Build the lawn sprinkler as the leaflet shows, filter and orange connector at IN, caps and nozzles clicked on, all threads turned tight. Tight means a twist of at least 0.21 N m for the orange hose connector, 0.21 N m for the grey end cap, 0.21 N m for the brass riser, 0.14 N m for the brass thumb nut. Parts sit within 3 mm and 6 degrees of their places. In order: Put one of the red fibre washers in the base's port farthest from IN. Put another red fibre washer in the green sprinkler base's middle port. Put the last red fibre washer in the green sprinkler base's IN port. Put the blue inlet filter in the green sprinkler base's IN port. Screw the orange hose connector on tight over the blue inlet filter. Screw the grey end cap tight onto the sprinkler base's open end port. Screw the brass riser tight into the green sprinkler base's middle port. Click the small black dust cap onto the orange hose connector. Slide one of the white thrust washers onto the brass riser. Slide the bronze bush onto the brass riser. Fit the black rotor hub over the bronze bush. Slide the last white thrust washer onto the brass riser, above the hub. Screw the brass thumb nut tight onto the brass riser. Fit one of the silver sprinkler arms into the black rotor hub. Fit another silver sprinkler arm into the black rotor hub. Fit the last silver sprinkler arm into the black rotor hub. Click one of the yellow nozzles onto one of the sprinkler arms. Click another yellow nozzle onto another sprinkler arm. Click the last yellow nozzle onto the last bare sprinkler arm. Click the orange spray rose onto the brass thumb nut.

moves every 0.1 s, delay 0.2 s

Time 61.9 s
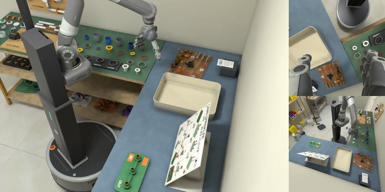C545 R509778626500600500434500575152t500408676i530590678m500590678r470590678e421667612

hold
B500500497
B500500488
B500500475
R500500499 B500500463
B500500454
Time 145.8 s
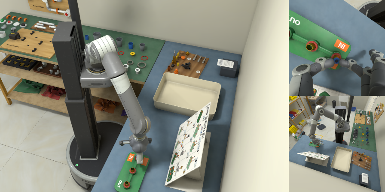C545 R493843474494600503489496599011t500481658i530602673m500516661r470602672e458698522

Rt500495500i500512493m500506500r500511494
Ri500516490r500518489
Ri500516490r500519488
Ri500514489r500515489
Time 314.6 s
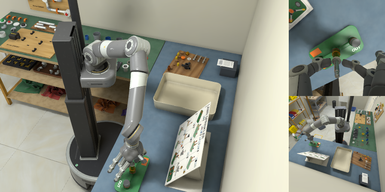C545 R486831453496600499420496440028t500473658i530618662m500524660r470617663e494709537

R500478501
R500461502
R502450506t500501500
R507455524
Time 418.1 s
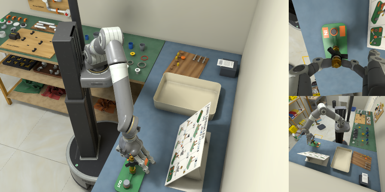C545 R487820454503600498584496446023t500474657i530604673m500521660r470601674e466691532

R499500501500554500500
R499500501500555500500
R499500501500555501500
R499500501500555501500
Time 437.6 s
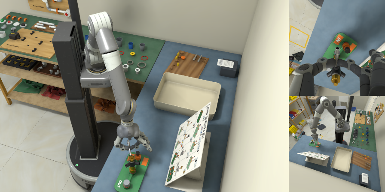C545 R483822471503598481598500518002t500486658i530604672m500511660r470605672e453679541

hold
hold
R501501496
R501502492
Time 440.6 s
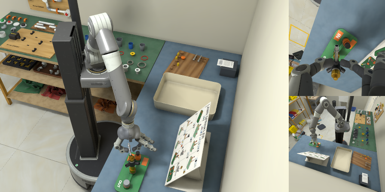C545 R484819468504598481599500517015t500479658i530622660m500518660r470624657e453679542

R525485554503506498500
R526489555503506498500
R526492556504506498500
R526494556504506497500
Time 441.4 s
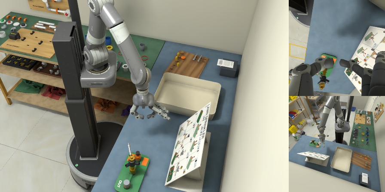C545 R506805513508599487600491498014t500480658i530622660m500517660r470625657e452665571

R527500555504506497500
R527500555504506497500
R527501555504506498500
R527502556504506498500
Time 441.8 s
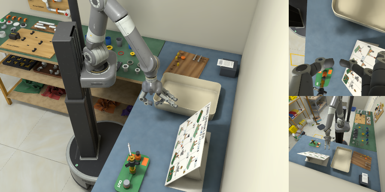C545 R518805538511599491599488488014t500480658i530622660m500517660r470625657e453664579

R527503555504506498500
R527503555504506498500
R527504555504506497500e516504504
R528504555504506497500
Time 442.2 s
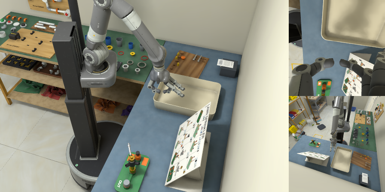C545 R530805563513599494597487478014t500480658i530622660m500517660r470625657e457664584

R527505555504506498500
R528505555504506498500
R527506555504506498500
R527506555504506498500
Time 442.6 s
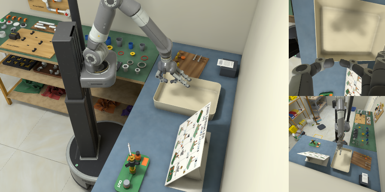C545 R543807587515599498594485468014t500480658i530622660m500517660r470625657e465666587

R527507555504506498500
R527507555504506498500
R527507555503505498500
R527508554
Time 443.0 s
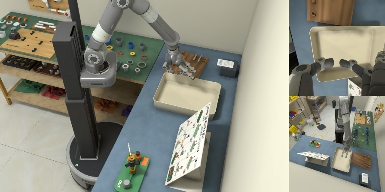C545 R555810612517599502590485459014t500480658i530622660m500517660r470625657e477671594

R527510554
R528510554501500499500
R527510555e524524526
R527511554e523527528
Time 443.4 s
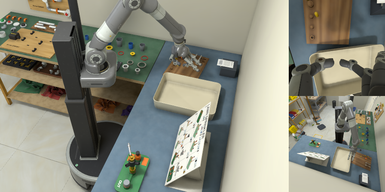C545 R568814636518598503588485454014t500480658i530622660m500517660r470625657e488679605

R527512554e522530530
R527513554e521533531
R527515553e520537532
R527516553e519541532
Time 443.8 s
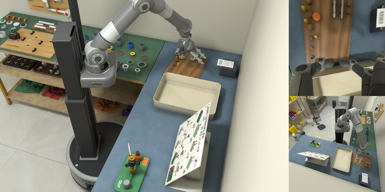C545 R580819660518598504587485454014t500480658i530622660m500517660r470625657e499691618

R526518551e517545531
R525520549e514549531
R523521544e512551528
R519522535e509549523
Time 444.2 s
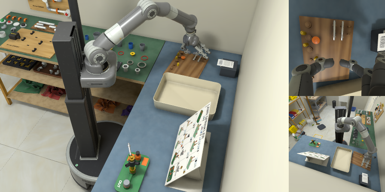C545 R592826684518598503587486454014t500480658i530622660m500517660r470625657e508710632

R516523529e506550520
R513523523e503547516
R509520514e502535510
R505514506e501520504
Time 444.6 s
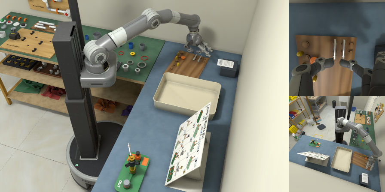C545 R600836701518598503588485454014t500480658i530622660m500517660r470625657e513734644

R502506501e501506500
R500501500500500499500
R500500500
hold
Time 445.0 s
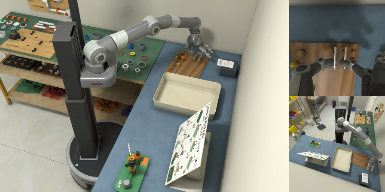C545 R603842705519598504587485454014t500480658i530622660m500517660r470625657e514745646

R501504500
R501513500500501500500
R500519500
R500517500
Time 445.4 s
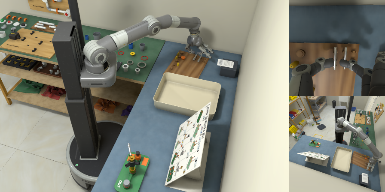C545 R603843705519598503587484454014t500480658i530622660m500517660r470625657e513745647

R500511500
hold
R500501500
hold
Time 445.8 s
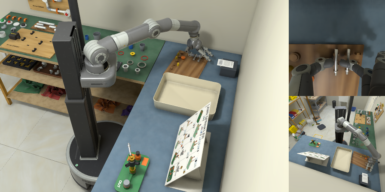C545 R603850705519598503587484453014t500480658i530622660m500517660r470625657e514751647

Rt500505500i500503497m500495500
hold
Rm500495500
Rt500504500m500495500
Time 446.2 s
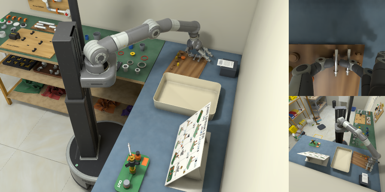C545 R603850705519598503587484453010t500482658i530621660m500515660r470625657e514751647

Rt500504500m500495500
Rt500498500m500498500
Rt500501499i500503497m500497498r500498501
R500501500500501500500t500502497i500501499m500495496r500495504
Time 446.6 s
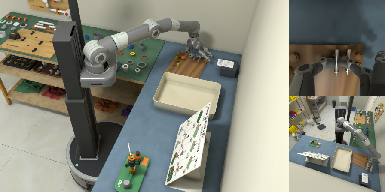C545 R603850705519598503587484453003t500485659i530621661m500511661r470625657e514751647

R500499500t500503498i500499501m500496497r500493506
R500494500t500504498i500498502m500495498r500494505
R500487500i500497502r500492506
R500481499t500505498i500496503m500494497r500492506
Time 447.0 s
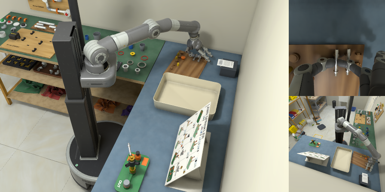C545 R603850705519598503587484452002t500485658i530619662m500510660r470620661e514751647

R499482499i500496503m500493496r500492505
R500490500t500505497i500493505m500492496r500492505
R500498500t500506497i500492505m500491495r500492505
Ri500493505r500492505
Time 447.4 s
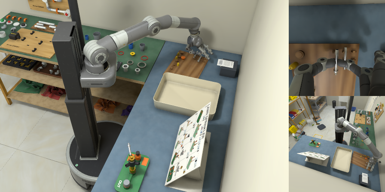C545 R603843705520598503587484452002t500485658i530614666m500511660r470611668e513746647

Ri500493504r500492505
R499496498i500494504r500491504
R498489496i500497502r500493503
R494481489i500497502r500495502
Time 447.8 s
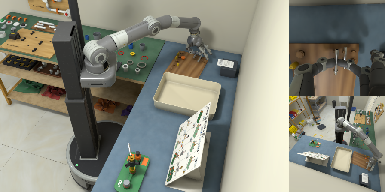C545 R603842704519598503587484452002t500485658i530604672m500511660r470600674e513745647

R489476478i500499500
R485474470
R482476464
R479479459i500497501r500499501
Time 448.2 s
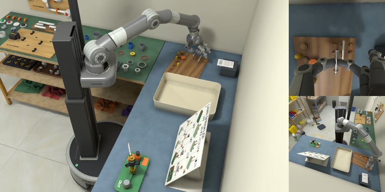C545 R599833696520598503586484452002t500485658i530602673m500511660r470595676e511725641

R476481454
R474482449i500495502e486454465
R472483446i500495502
R472485445
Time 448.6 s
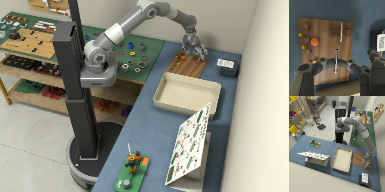C545 R590825679520598504586484452002t500485658i530599674m500511660r470595676e507708632

R472487446
R472488445
R472489445
R472490445
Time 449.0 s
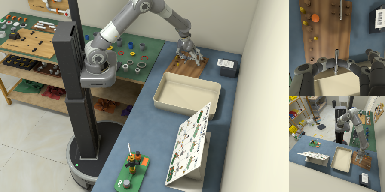C545 R577818656521598504586484453002t500485658i530595676m500511660r470595677e498690617

R472491445
R473491445
R473491445
R472492444499501502500
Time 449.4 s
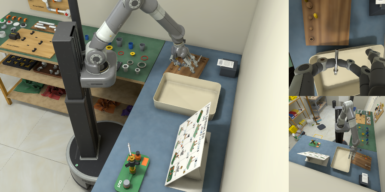C545 R564814631520598503586484452002t500485658i530595676m500511660r470595677e487678604

R472493444499502503500
R473493445499502504500
R473494445498503504500
R473494445498503505500
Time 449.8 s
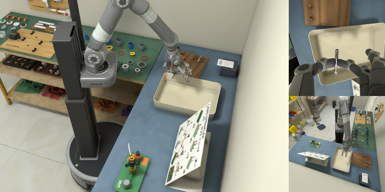C545 R552810607518598502586485451002t500485658i530595676m500511660r470595677e475670593

R473494445498503505500
R473495444498504504500
R473495444498504504500
R473495445498503505500
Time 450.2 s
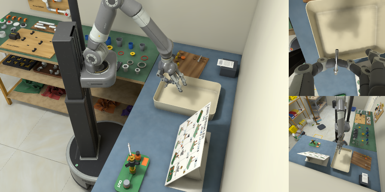C545 R539808582513599500584489448002t500485658i530595676m500511660r470595677e465666587

R473496445497503504500
R473497444497504504500
R473497444498504504500
R474497444497503504500
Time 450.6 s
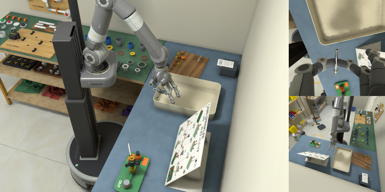C545 R527806558507600496582492444002t500485658i530595676m500511660r470595677e459665583

R473498444497503504500
R473498444497503504500e498503483
R473499444497503504500
R474499444497503504500
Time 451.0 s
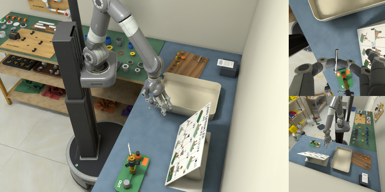C545 R514805533501600494579495440002t500485658i530595676m500511660r470595677e456665578

R473500445497504504500
R473500445497504504500
R474501444497503504500
R474502444497503504500
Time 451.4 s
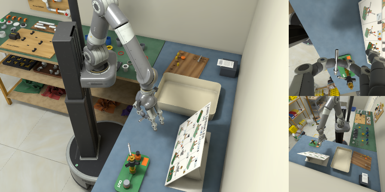C545 R502805508495599490576497436002t500485658i530595676m500511660r470595677e457667569

R474503445497503503500
R474503445496503503500
R474504444496503503500
R474505444497503503500
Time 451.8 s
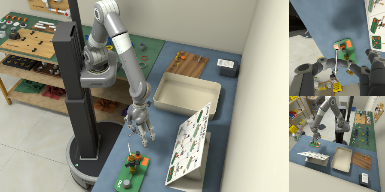C545 R489806484490599488573499432002t500485658i530595676m500511660r470595677e459672558

R475508444497503503500
R476511444496503504500
R478515447496503503500e504526466
R481522450496503503500e503529465
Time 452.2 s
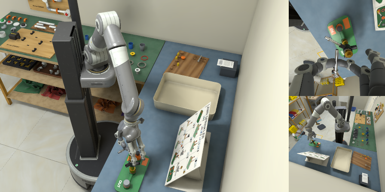C545 R477809459484598485570500429002t500485658i530595676m500511660r470595677e461679545

R486525461496503503500
R496523481
R503515496
R503506502
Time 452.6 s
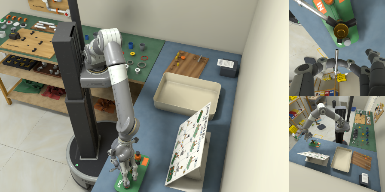C545 R469818439478596482566501425002t500485658i530595676m500511660r470595677e463692530

R501501501499500500500
hold
hold
R501500501
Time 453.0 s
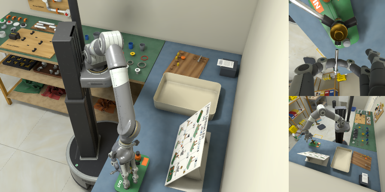C545 R470821439478596481566500425002t500485658i530595676m500511660r470595677e465694528

hold
R501500501t500506496m500492496
hold
R501500500
hold
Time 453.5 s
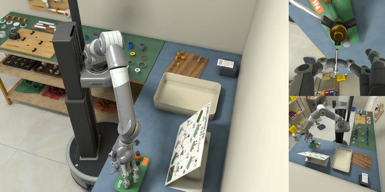C545 R471821440478596481566500425002t500485658i530595676m500511660r470595677e465694528

hold
R503501503501499499500
R506502506
R506502506501500499500
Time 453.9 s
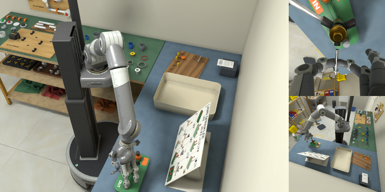C545 R471821439478596481566500425002t500485658i530595676m500511661r470595677e465694528

R506502505
R503501503
hold
hold
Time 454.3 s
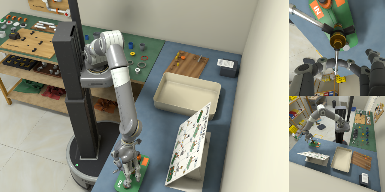C545 R473822442480596482567500426002t500485658i530595676m500511661r470595677e466694529

hold
hold
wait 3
R503501502
R505502505
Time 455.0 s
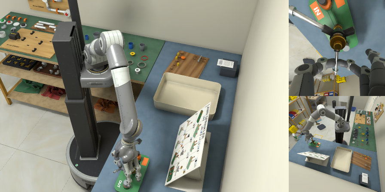C545 R474822442480596482567500426002t500485658i530595676m500511661r470595677e466694529

R506502506
R505502505
hold
hold
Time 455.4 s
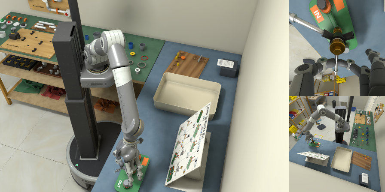C545 R476823444480596482567500426002t500485658i530595676m500511661r470595677e467694529

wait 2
Rt500503498m500496498
Rt500500501m500499500
Rt500498500m500502500
Rt500497500m500503500
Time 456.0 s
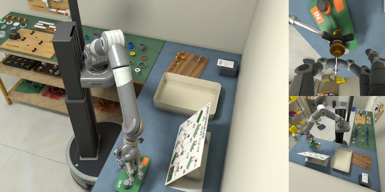C545 R476823444480596482567500426002t500485658i530595676m500511661r470595677e467694530

Rt500495500m500505500
Rt500495500i500513493m500507500r500514493
Ri500517491m500505500r500517491
Ri500517490r500517490
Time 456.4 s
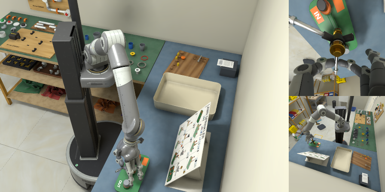C545 R476823444480596482567500426007t500483658i530595676m500513661r470595677e467694530

Ri500516489r500514490
Ri500514490r500512491
Ri500511492r500511491
Ri500506495
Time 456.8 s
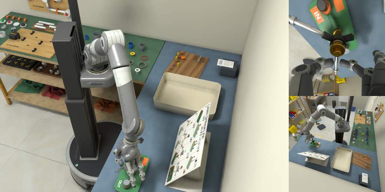C545 R476823444480596482567500426015t500480658i530613666m500518661r470613667e467694530

R501494501r500504496
R503485503i500501499
R508473510500499500500i500503497
R514463521502498499500r500501499
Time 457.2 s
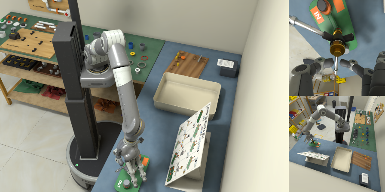C545 R476822444480596482567500426015t500479658i530622659m500518661r470623658e467694530

R521462532503498498500t500501500m500499500
R525471543504498497500
R528480550504497497500
R529486553505497497500
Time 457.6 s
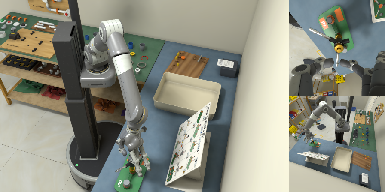C545 R482808453482597483569500427015t500479658i530622659m500518661r470624657e465684540

R529490555505497497500
R528493555504497497500i500504496
R528495555504497497500
R529496555505497497500
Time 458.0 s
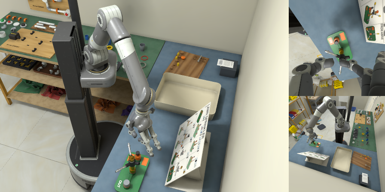C545 R495801475488599488572500431014t500480658i530622659m500517661r470624657e463675553

R529498555505497497500
R528499555504497496500
R528499555504496496500
R527499555505496496500
